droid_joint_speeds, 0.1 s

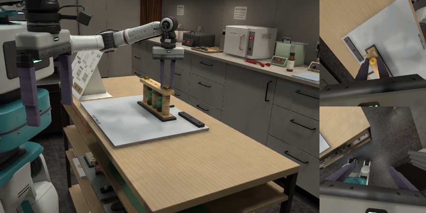R joints 130 51 -96 123 -56 98 -108, 318 -195 274, 0 0 -100, 0 -100 0, 128. L joints 81 67 -63 82 -96 108 118, 469 475 167, 0 0 -100, -97 -25 0, 29. Torso joints 384. Base. Camera 655 -749 493, -16 93 -32, 98 18 3

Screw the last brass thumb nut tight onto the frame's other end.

[0.00, 0.00, 0.00, 0.00, 0.00, 0.00, 0.00, 0.00, 0.00, 0.01, 0.00, 0.01, 0.00, -0.01, -2.08, 1.00, 0.000, 0.000, 0.000, 0.00]
